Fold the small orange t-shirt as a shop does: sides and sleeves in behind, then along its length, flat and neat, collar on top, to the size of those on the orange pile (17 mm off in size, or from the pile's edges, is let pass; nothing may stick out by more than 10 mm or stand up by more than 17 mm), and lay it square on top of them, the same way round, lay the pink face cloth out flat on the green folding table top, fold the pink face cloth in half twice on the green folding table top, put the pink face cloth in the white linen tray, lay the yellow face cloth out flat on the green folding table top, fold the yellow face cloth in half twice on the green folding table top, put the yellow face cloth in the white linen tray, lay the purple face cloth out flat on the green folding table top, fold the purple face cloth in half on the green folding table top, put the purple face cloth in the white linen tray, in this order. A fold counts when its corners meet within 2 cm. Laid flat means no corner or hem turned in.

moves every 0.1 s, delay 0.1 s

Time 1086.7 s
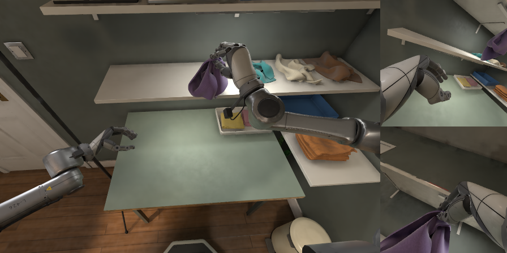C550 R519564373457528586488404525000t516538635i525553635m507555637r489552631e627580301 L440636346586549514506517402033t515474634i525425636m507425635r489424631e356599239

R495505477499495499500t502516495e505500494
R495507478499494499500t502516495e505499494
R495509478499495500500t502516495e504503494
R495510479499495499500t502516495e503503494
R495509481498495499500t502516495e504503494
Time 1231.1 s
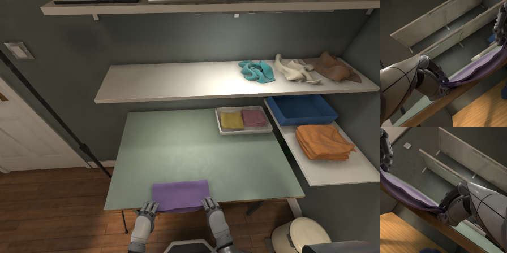C550 R517701304478562575482421559009t516537634i525563635m506563635r489560632e601638243 L459701300513562577490579439009t516464634i525438635m507440635r489441632e393635214

Rt501504500i500495500m500495500r500494500 Lt501496500i500505500m500506500r500506500
Rt501505500i500495500m500494500r500495500 Li500505500m500506500r500506500
Rt501506500i500494500m500493499 Lt501494500i500506499m500506499
Rt500502499i500493499m500492498 Lt500498500i500507499
Ri500492498m500494498 Lt501493499i499504499
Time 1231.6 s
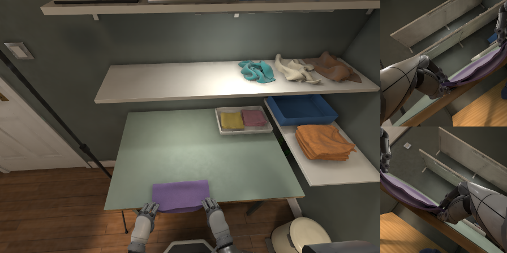C550 R517701304478562575482421559005t516538636i525559637m506559637r489552632e601638243 L459701300513562577490579439004t516464635i526443636m507445637r489449632e393635214

Rt501510497i499495498 Lt502487497i498507498m499507497
Rt502516496i498495498m500495497 Lt502482494i497509496m499508496
Rt503521494i497493497m500494496 Lt502481494i497510496
R500496500t502520494 L500496500t502481494i497510496
R500491503t502519494 L500491503t502482494
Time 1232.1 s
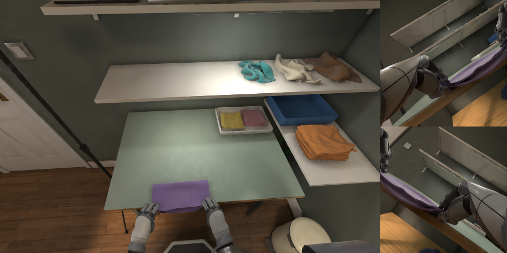C550 R516701304478562575482421559003t516538635i525557636m507559637r489552632e601638243 L460701300513562577490579439002t516463635i525444636m507446637r489449632e393635214

R500486506t502519494e507496506 L500485506t502482494
R500481509t502519494i499491496 L500480509t502482494
R499478510t502519494 L500478510t502482494
R499477510t502518494 L499478510501500500500t502482494
R499477511t502518494 L499478510t502482494
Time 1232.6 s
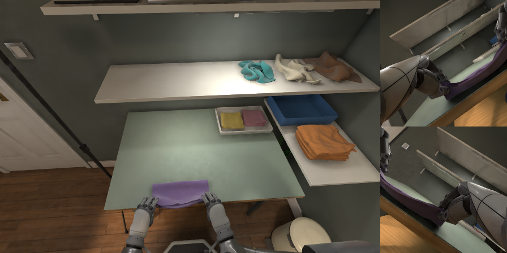C550 R516691308478562575482422559003t517539635i526557636m508560637r489552632e605636245 L459691305513562577490578439002t516463635i525444636m507446637r489449632e389633213

R500478511501499501500t502518494 L499478511t502482494
R500479511t502518494i497491497 L499478511500501500500t502482494
R500479511t502518494 L499478512t502482494
R500478512501499500500t502518494 L499479512501501500500t502482494
R499479512t502518494 L499479512t502482494
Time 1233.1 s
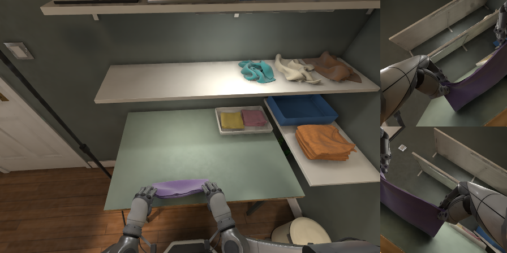C550 R516681314477562575482421559003t517539635i525557636m508559637r489552632e610633248 L459681311514562577489578439002t516463635i525444636m507446637r489449632e385630213

R499480513t502518494 L499479513501501500500t502482494
R500480514500499500500t502518494 L499480514t502482494
R500480515500498500500t502518494 L499481514500501500500t502482494e497499503
R499481515t502518494e506494514 L499481515500502500500t502482494e497499504
R499481515501499501500t502518494 L499481515t502482494
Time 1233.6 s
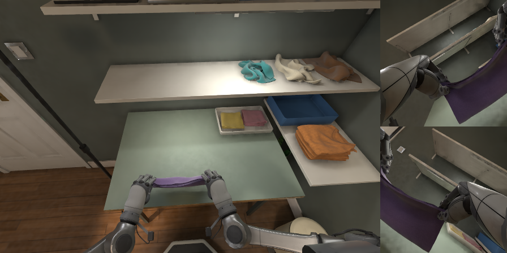C550 R515669323475562574480421559003t517539635i525557636m508559637r489552632e613630252 L458669319515562577488578439002t516463635i525444636m507446637r489449632e383629215

R499481515501499500500t502518494 L499481515501501499500t502482494
R499480515t502518494 L499481514t502482494
R500480514500499500500t502518494 L499480514t502482494
R500480513t502518494 L499479513t502482494
R500479512t502518494 L499479512t502482494
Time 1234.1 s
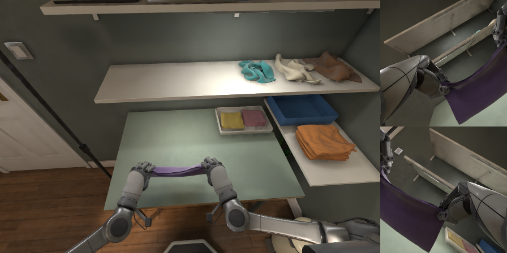C550 R515658332473562574479421558003t517539635i525557636m508559637r489552632e615627258 L458659328517561577487579440002t516463635i525444636m507446637r489449632e382629218

R500479512t502518494 L499479512t502482494
R499479512t502518494e501496511 L500478512t502482494
R499480511t502518494e501496511 L500479511t502482494
R499482509t502518494e501496509 L499482509t502482494
R499484506t502518494 L500485507t502482494
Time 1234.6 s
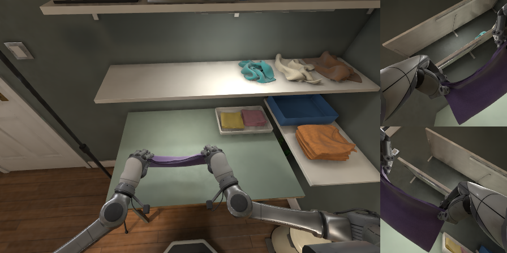C550 R514648339473562574479421558003t517539635i525557636m508559637r489552632e616625263 L457648335517561577487579440002t516463635i525444636m507446637r489449632e383630221

R500488504t502518494 L500488504t502482494
R500492502t502518494 L500492502t502482494
Rt502518494 Lt502482494
Rt502518494 Lt502482494
Rt502518494 Lt502482494
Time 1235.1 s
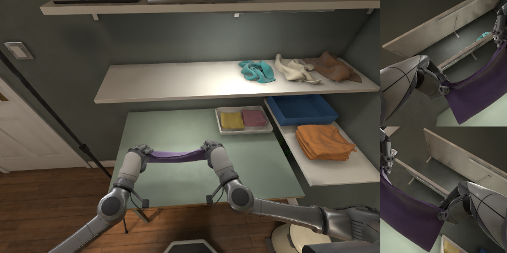C550 R514643341473562574479421558003t517539635i525557636m508559637r489552632e617624265 L457644337517561577487579440002t516463635i525444636m507446637r489449632e383630222

Rt502518494 Lt502482494
Rt502518494 Lt502482494
Rt502518494 Lt502482494
Rt502518494 L500499498t502482494
Rt502518494 Lt502482494
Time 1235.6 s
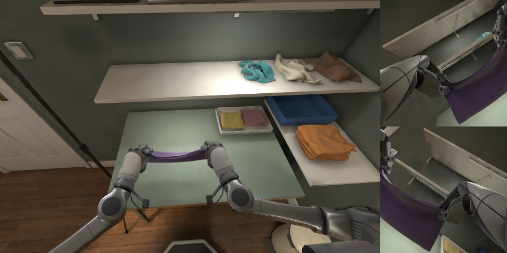C550 R514643341473562574479421558003t517539635i525557636m508559637r489552632e617624265 L457644337517561577488579440002t516463635i525444636m507446637r489449632e383630222

Rt502518494 Lt502482494
Rt502518494 Lt502482494
Rt502518494 Lt502482494
Rt502518494 Lt502482494 B501499499
Rt502518494 Lt502482494 B506493494
Rt502518494 Lt502482494 B514483485
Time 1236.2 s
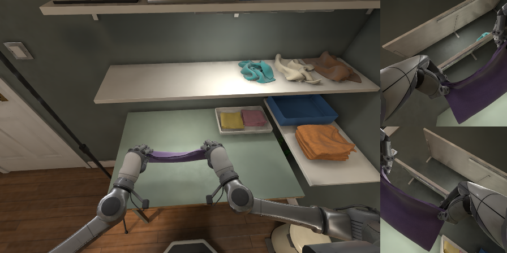C550 R514643341473561574479421558003t517539635i525557636m508559637r489552632e617624266 L457644337517561577488579440002t516463635i525444636m507446637r489449632e383630222

Rt502518494 L503500502499500501500t502482494 B522472475
Rt502518494 Lt502482494 B530464467
Rt502518494 Lt502482494 B535457461
Rt502518494 L502499501t502482494 B537454459
Rt502518494 Lt502482494 B536455460
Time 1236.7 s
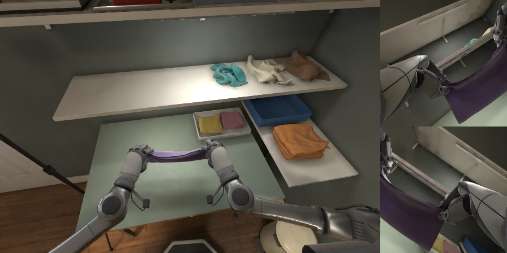C550 R515644341474562574479421558003t517539635i525557636m508559637r489552632e618624265 L458644337517562577487579440002t516463635i525444636m507446637r489449632e384631223

Rt502518494 Lt502482495 B532460463
Rt502518494 Lt502482495 B527466469
Rt502518494 Lt502482495 B520476478
Rt502518494 Lt502482494 B511487488
Rt502518494 Lt502482494
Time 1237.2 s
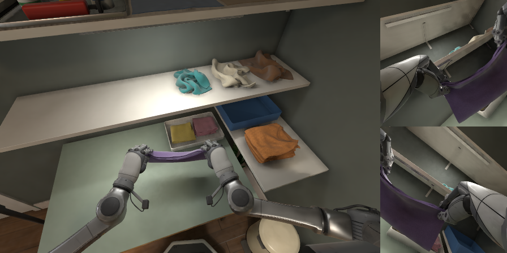C550 R513644340473562574479421558003t517539635i525557636m508559637r489552632e614624264 L456643336516562577487578439002t516463635i525444636m507446637r489449632e381630219

Rt502518494 Lt502482494
Rt502518494 Lt502482494
Rt502518494 Lt502482494
Rt502518494 Lt502482494
Rt502518494 Lt502482494
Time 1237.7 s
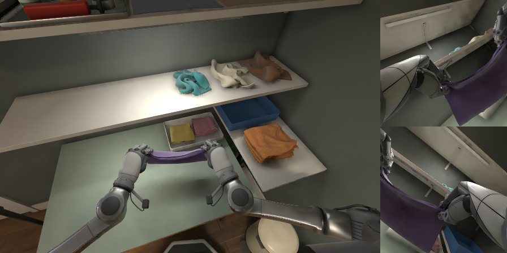C550 R514643341473561574479421558003t517539635i525557636m508559637r489552632e617624266 L457643337517562577487579440002t516463635i525444636m507446637r489449632e384630223

Rt502518494 Lt502482494
Rt502518494 Lt502482494
Rt502518494 Lt502482494
Rt502518494 Lt502482494
R500501500t502518494 L500501500t502482494
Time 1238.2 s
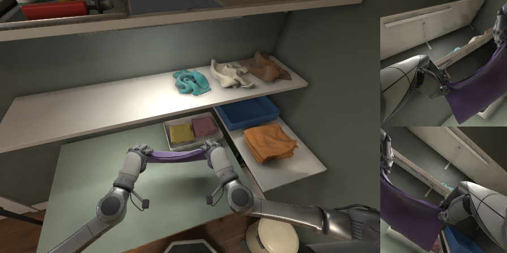C550 R514643341473561574479421558003t517539635i525557636m508559637r489552632e617624265 L457643337517562577487579440002t516463635i525444636m507446637r489449632e383630222

R501507500t502518494e500507501 L501507500t502482494e500507501
R501515499t502518494e500516500 L501515499t502482494e500516501
R500521498t502518494e500521500 L500521498t502482494e500521500
R499523499t502518494e499522500 L499523499t502482494e501522500
R500523499t502518494e499522500 L500523499t502482494e501521500
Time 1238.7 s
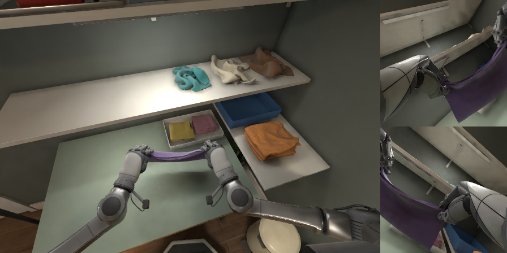C550 R514645341473561574479421558003t517539635i525557636m508559637r489552632e617623265 L457644337517562577487579440002t516463635i525444636m507446637r489449632e383629222

R500519499t502518494e500520500 L500519499t502482494e500521501
R500512499t502518494e501518502 L500512499t502482494e499518501
Rt502518494 Lt502482494
Rt502518494 Lt502482494
Rt502518494 Lt502482494
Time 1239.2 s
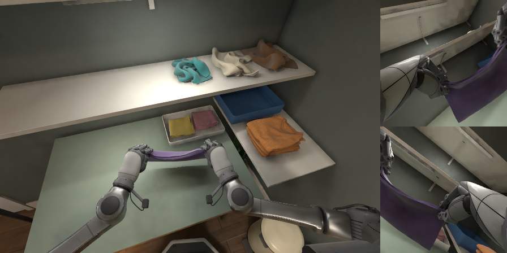C550 R514643341473562574479421558003t517539635i525557636m508559637r489552632e617624265 L457643337517562577487579439002t516463635i525444636m507446637r489449632e383630222

Rt502518494 Lt502482494
Rt502518494 Lt502482494
Rt502518494 Lt502482494
Rt502518494 Lt502482494
R501499500t502518494 L501499499t502482494
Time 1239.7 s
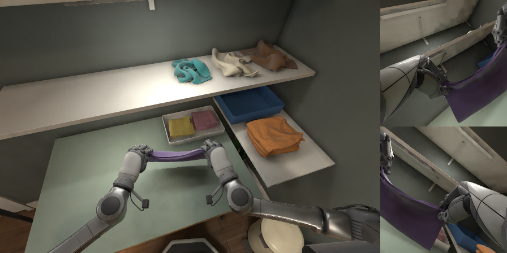C550 R514644341473562574479421558003t517539635i525557636m508559637r489552632e617624265 L457644337517562577487579439002t516463635i525444636m507446637r489449632e383630222

R503499503500501500500t502518494 L503499502t502482494
R505499508500502500500t502518494 L505500506t502482494
R506500514500503500500t502518494 L507500510t502482494
R507500518500504500500t502518494 L509500513t502482494
R508500519501504500500t502518494 L510500514501500500500t502482494
